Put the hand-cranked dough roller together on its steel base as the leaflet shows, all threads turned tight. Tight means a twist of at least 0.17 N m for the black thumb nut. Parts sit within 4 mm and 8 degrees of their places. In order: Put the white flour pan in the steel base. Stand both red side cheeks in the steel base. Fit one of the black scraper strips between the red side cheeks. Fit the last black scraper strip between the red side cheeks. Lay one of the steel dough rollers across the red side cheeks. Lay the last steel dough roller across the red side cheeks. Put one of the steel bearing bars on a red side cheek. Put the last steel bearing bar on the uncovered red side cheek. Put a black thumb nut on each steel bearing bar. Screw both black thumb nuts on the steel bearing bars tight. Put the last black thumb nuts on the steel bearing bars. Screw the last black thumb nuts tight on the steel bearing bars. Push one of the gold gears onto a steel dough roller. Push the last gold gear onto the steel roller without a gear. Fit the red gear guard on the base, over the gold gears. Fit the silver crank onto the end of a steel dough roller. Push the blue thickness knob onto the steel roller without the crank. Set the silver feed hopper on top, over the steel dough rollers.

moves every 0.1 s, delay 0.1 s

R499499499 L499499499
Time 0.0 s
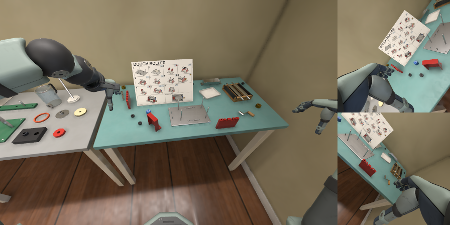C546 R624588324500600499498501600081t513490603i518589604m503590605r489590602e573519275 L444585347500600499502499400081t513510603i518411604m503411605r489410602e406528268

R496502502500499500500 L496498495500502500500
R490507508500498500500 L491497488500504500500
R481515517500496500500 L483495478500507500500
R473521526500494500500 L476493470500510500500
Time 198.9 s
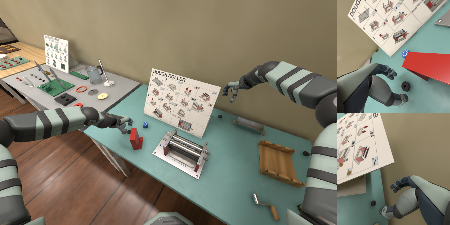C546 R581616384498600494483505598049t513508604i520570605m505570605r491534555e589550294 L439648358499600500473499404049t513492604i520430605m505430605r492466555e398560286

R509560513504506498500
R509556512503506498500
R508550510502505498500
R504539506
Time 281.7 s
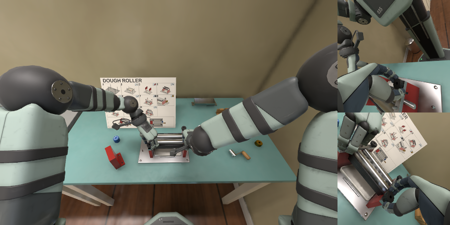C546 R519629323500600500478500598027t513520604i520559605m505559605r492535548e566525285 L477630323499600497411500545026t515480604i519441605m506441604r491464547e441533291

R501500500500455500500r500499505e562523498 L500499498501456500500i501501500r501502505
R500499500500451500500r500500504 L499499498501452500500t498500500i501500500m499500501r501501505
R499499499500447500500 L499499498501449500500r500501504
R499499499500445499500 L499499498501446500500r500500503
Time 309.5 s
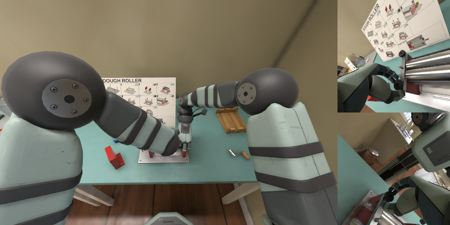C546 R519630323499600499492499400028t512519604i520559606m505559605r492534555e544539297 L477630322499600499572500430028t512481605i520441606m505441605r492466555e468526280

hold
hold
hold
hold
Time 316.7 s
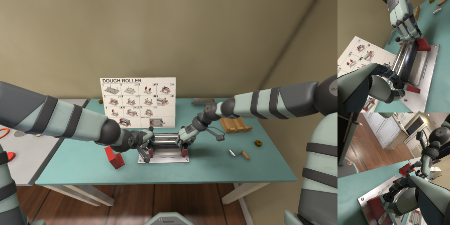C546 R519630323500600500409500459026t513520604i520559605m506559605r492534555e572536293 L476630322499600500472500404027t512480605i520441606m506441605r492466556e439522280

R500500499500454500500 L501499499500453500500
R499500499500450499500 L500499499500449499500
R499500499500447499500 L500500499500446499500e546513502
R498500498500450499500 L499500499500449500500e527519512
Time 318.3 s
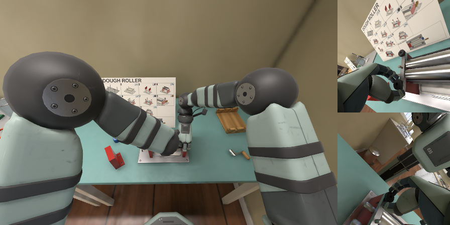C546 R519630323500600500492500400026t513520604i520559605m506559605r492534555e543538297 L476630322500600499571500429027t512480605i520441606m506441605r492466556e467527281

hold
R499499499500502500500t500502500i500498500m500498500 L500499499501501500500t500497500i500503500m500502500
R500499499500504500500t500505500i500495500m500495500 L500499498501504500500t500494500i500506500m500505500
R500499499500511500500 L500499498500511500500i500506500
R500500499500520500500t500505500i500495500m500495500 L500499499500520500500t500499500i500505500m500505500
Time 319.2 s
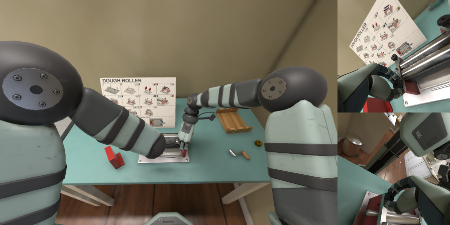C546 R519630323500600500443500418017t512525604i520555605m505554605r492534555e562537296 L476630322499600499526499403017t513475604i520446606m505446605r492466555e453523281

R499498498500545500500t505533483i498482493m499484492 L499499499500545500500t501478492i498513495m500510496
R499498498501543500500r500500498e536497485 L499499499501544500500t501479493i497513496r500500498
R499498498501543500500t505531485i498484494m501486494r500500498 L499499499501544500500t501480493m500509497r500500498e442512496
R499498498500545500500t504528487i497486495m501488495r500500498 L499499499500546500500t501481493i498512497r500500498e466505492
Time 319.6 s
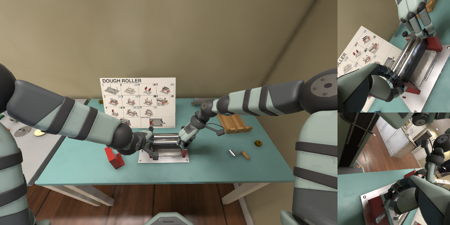C546 R519630323501600500405501469015t512526604i521554605m503553604r492534552e577535290 L476631322499600500464500407017t513475604i520446605m505446605r492466552e426526281

R499498498500549501500t504526489i497487496m501489496r500500498 L499499499500550500500r500500498e477507497
R499499498500553500500t504523490i498488496m500490496r500500498 L499499499500554500500t501480493i498513496r500500498
R499499498500556500500t504521492i498489496m500491496r500500498 L499499500500557500500t501479492m500510496r500500498
R499499498500554500500t503519493i498490497m500491496r500501498 L499500500500556500500r500499498
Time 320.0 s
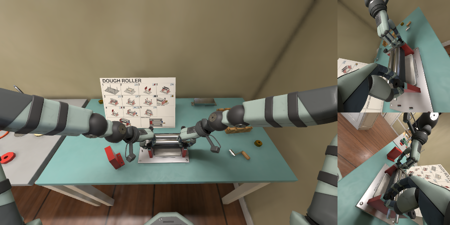C546 R519631323501600499408501540016t512525604i520555605m505554605r492534550e582531284 L476631322499600500411499454017t513475604i520446606m505446605r492466550e418531281

R499499498501550500500t503518494i498491497m500492497e469483499 L499500500501551500500t501480493m500509496
R500499498500547499500t504519493m500491496r500501499e455483502 L500499500501548500500t501481494r500499499
R500499499500546499500t504521492i499489496m500490496r500501499e442484502 L500499499500546500500
R499499499500544499500t504523491i498487496m500489495 L500499499500544500500t500482494i499512496m500508497r500499499
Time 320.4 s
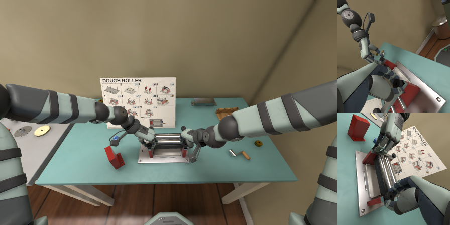C546 R519631323500600498457502590017t512525604i520555605m505555605r492535548e565524284 L476631323501600500403500525017t513475604i520445606m505446605r492465548e425535288

R499499499500546499500t504526488i498485494m499487494 L500499499500546500500i499511496
R499499499500550500500t504527488 L500499499501550501500t500483494m500507497
R499498499500553500500i498485495 L500499499501552501500t501485495i498510497
R500498499500556499500t504529487i497484495m500487494 L501499499501554501500t502483495i498511497m500509497
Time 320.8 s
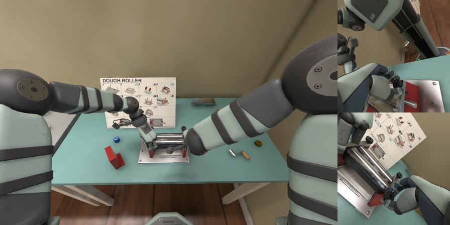C546 R520630323500600498522502597016t513525604i520555605m504554605r492536547e538522281 L477631323501600500440500580017t512475604i521446606m505445605r492464547e442538295

R500498499500550499500e468516506 L501499499500548500500t502484495
R500498499501529499500t504528487i497485494 L501499498500528500500t502487496i498510497m500508497
Rt504526489m500488495 Lt501487496i498509497m499507497
Rt503525489i499486495m500489495 Lt501486496
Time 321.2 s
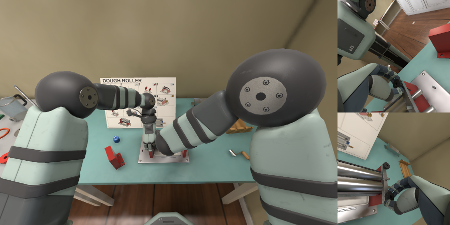C546 R519630323500600499570501571016t513525604i519555605m505554604r492536547e529526282 L477631322502600500491500600017t513475604i521446606m506445605r492464547e455539295

Rt503524490i499487496m500490496 Lt501488497i498508498m500506498
L500498499t501487496
hold
Rt503523491 Li498508497
Rt502522492i498488496m500490496
R501498499t502521492m500491496 Lt501488496
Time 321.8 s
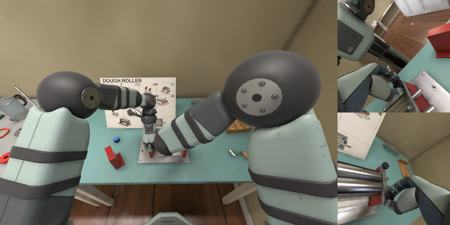C546 R519630323500600499570501571017t513525604i520555605m505554605r492536547e529526282 L477631323502600500490500600018t512476604i520445605m506445605r492464547e455539295

R501498500 L501498498
Lt502485495i499510497m499507497
Lt502482495i499511497m499508497
Rt502523491 Lt502481494
Rt502520493i498490497m500492497 Lt502483495i498509497m500507497
R501498499500499500500t501508498i499496499m500497499 L501498499500499500500t501493498i499504499m500503499
R501498499500497500500t500499500i501500500m500501500 L501498499500497500500t500501500i500499500m500499500
R501498499500490500500i500501500 L500498499500490500500
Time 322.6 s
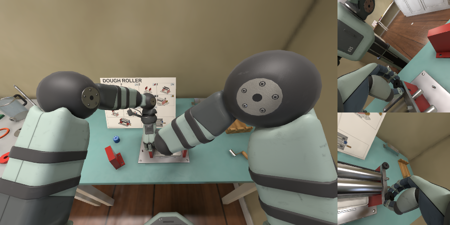C546 R519630323500600498569501572018t513524604i519555605m504554605r492536547e530526282 L477630323502600500489500599018t512476605i520445606m505446605r492464547e454539295

R501498499500481500500i500501500m500501500 L500498499500481500500t500501500i500499500m500499500
R501498499500470500500t500500499m500501500 L500499499500470500500t500501500
R501499499500461500500t500499500i500502500m500503500 L500500499500461500500t500502500i499498500m500498500
R501499498500455501500t499498500i500503500m500504500e546494506 L500500499500455500500t500504499i499497499m500497499
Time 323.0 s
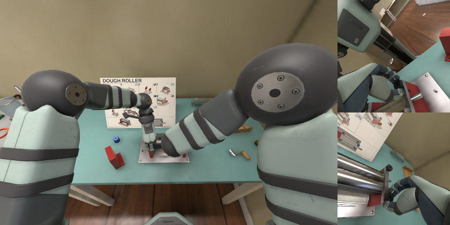C546 R520630323501600498543501590022t513521604i520556605m504556605r492536547e537523281 L477630323501600500458500591022t512478605i521444606m505444606r492464547e443538295

R501500498500454501500t499498500m500502500 L500499499500454500500t500503500
R501500499500454500500i500501500r500499502 L501499499500454500500t500501500m500498500r500501502e459495487
R501500499501455500500t500499500r500499504 L501500499500456500500r500501504
R501499499501455500500m501501500r500498505 L500499498500456500500r500502505
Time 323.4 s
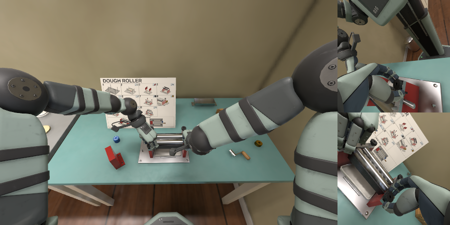C546 R519630323501600498479502598026t512520604i520559605m504558605r492535548e563524284 L477631323500600501411500546028t512481604i520441605m505441605r492465548e426535289

R501500498500453500500r500499505e553515498 L500499498500454500500t501500500r500501505
R500500499500450500500r500499504e534511497 L500499498500450500500r500501504
R499498499500446500500r500500503 L499499499500447500500r500500503
R499499500500443500500 L499499499501445500500
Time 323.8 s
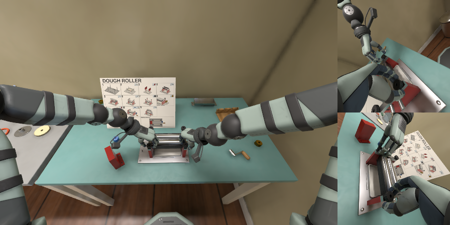C546 R519630323501600499422501563027t513519604i520559605m505559605r492534554e580529284 L477631322499600500402499479028t513481604i520441605m505440605r492466554e418531282

R500500500500444500500 L500499499501446500500r500500501
R501500500500449500500 L500499499500449500500e528485497
R501499499500452500500 L500499499500452500500e537487501
R500499499500454500500 L501499499501454500500
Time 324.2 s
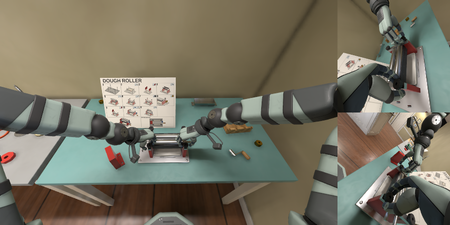C546 R519630323501600500400501491027t513519604i520559605m505559605r492534555e577534289 L476631322499600499443499418028t513481604i520441605m505440605r492466555e428525280

R499499499500455500500 L501499499501455499500
R500500499500455500500 L501499499500454499500e563496501
R500500499500452500500 L501500499500451500500
R499500499500449500500 L500500500500448500500e557508500
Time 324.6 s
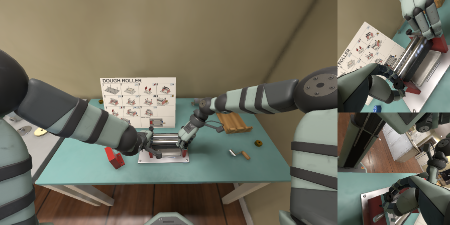C546 R519630324500600500427500432027t513519604i520559605m505559605r492534555e563537296 L476630322499600499504499400028t513481604i520441605m505440605r492466555e454522279

R498500499500446499500 L499499500501445500500
R498500498500450499500 L499499499501449499500e531516507
R498499498500470500500 L500499498501469500500
L500500498
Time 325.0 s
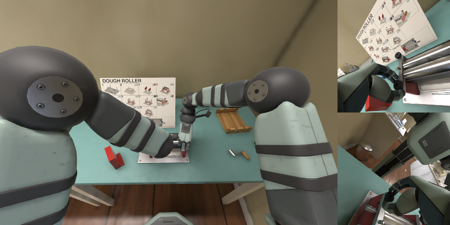C546 R519630323500600500489500401027t513519604i520559605m505559605r492534555e544539297 L477630322500600500569500427028t513481604i520441605m505440605r492466555e468526280

R501499499 L500500499500499500500
hold
hold
hold
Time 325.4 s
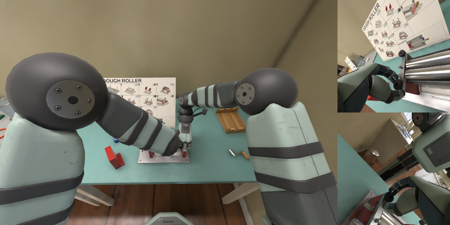C546 R519630324499600500492500400027t513519604i520559605m505559605r492534555e543539297 L477630322500600500571500430028t513481604i520441605m505440605r492466555e468527281

hold
hold
R499501498
L499500499
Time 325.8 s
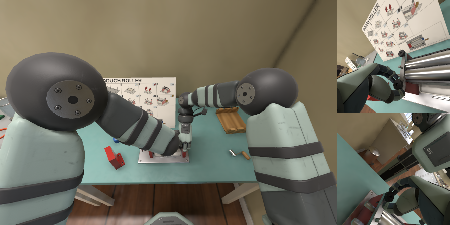C546 R519630323499600500492500400027t513519604i520559605m505559605r492534555e544539297 L477630322500600500571500430028t513481604i520441605m505440605r492466555e468527280

hold
hold
hold
R500500499500501499500t500502500i500497500m500498500 L500499498500501500500t500498500i500501500m500503500
R500500499500504499500t500505500i500495500m500495500 L500499498500504500500t500495500i500504500m500505500
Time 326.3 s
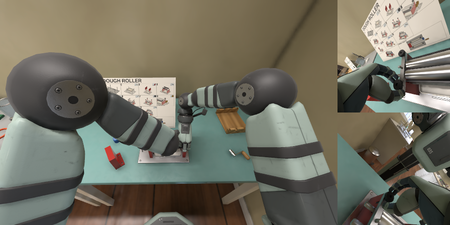C546 R519630323500600500492500400026t513519604i520558605m505559605r492534555e543539297 L476631322500600499571500429027t513480604i520441605m505441605r492466555e468527281

R499500499500512500500i500495500 L500499498500512500500m500505500
R500499499501521500500t500504500i500499500m500495500 L499500499500520500500t500495500i500504500m500505500
R500499499501532500500t500499500m500497500 L499500499500531500500t500501500i500499500m500505500
R500499499500541500500t502511497i499493498m500495498 L499499499500540500500t500494499i500502500m500503499
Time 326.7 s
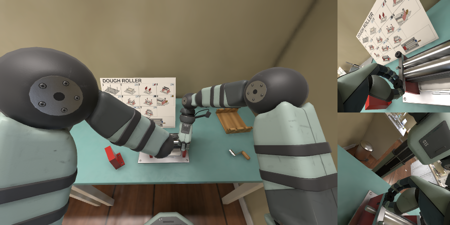C546 R519630323500600501464501407020t512523605i520556606m505555606r492534555e552538297 L476631322499600499549500413020t513477605i520443605m505446606r492466555e463524280

R500499499500545501500t503523492i498486496m499490495r500500498 L500499499500545500500t501481494i499508498m500507497r500500498e451495505
R500498499500546501500t503523492m499490495 L500500499500545500500t502475491i499512497m500509495
R500498499500546500500t503523492i498487496m499490496r500500497 L500500499500545500500t502478491r500500497
R500498498500544500500e537496486 L501499499500544500500t503476491i498514496m500511495
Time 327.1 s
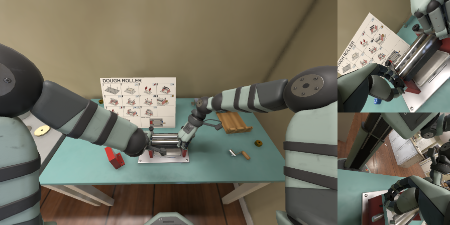C546 R519630323501600500414500448017t512524604i520554606m505554605r492534553e570536294 L476631322499600499487499401016t513474604i520444605m505447605r492466553e440523281

R500498498500544500500r500500498 L501499499500545500500t503473488i497517494m500514494r500500498e437515499
R500498498500547501500t504524490i498487495m500490495r500500498 L501499499500547500500t504470486i497518494m500515493r500500498e455512495
R500498498501550500500t504529487i498485494m500488494r500500498 L501499498500550500500t503475490i498515495m500511495r500500498e467513497
R500498498501554500500t504526489i498486495m500489495r500500498 L502499498500554500500t503478491i498514496m499510496r500500498
